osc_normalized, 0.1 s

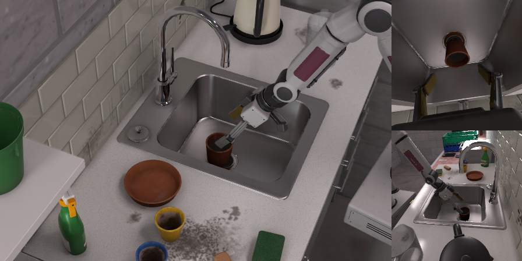R 564 140 873, 57 14 -81, -25 97 -1, 117. Camera -102 1331 2241, 38 -59 -71, -83 -56 2

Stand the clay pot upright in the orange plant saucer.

[0.002, 0.002, -0.006, 0.000, 0.000, 0.000, -0.62]
